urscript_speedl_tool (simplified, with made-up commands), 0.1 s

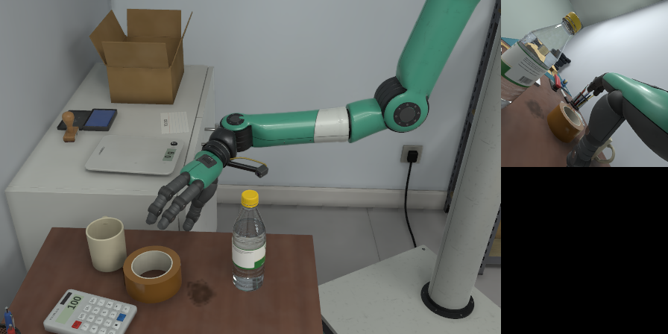R -142 686 861, -48 72 -49, -22 -64 -73, 119, tips 22 -26 145, 30 141 146, 6 142 148. Camera 785, 1 54 84, 100 -2 0

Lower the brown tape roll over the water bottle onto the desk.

speedl(in_tool([0.008, 0.017, 0.013, 0.02, -0.22, -0.60]), a=5)
rq_move(0)
set_thumb([0.000, 0.000, 0.000])
set_index([0.000, 0.000, 0.000])
set_middle([0.000, 0.000, 0.000])
